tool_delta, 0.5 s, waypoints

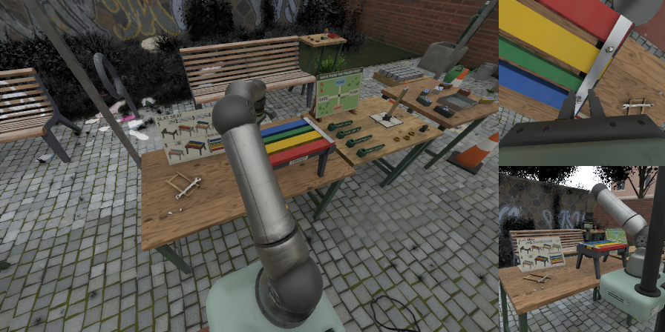R 29 553 698, 0 100 1, -55 0 -83, 22. Camera 862, 0 75 67, 100 0 0

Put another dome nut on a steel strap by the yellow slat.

R541511509498498402544
